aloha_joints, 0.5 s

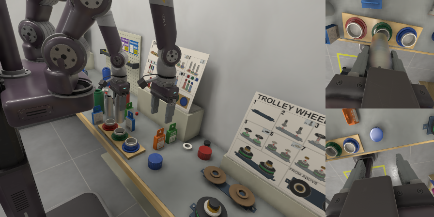R joints 27 27 2 134 1 17 -27, 318 -322 272, -1 1 -100, -1 -100 -1, 69. L joints -45 16 53 89 -1 21 46, 297 -49 194, 0 1 -100, -1 -100 -1, 47. Torso joints 860. Base. Camera -87 -737 598, 62 63 -46, 75 -66 10
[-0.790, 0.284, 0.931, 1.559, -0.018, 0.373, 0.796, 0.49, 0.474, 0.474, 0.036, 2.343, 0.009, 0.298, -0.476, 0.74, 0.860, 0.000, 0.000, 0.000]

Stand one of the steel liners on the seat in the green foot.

[-0.806, 0.302, 0.930, 1.543, 0.000, 0.368, 0.796, 0.39, 0.475, 0.475, 0.036, 2.342, 0.013, 0.299, -0.480, 0.74, 0.860, 0.000, 0.000, 0.000]
